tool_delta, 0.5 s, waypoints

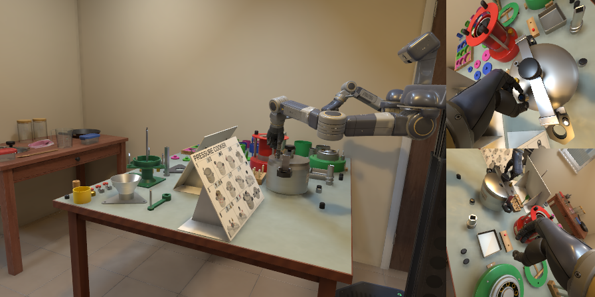R 601 203 1694, 0 100 0, -95 0 -32, 25, tips 15 27 124, 23 67 126, 6 67 125, -10 40 66, -21 39 59. L 269 312 1385, -3 97 -26, -11 -26 -96, 13, tips 15 -27 125, 15 -65 125, 6 -45 62, -10 -42 56, -22 -42 51. Base. Camera 493, 1 21 98, 100 -4 0

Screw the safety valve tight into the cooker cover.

R500500500500500500501t500500500i500500500m500500500r500500500l500500500 L498501501500531385503t501503500i500497500m500502507r500503505l501502506 B500500500
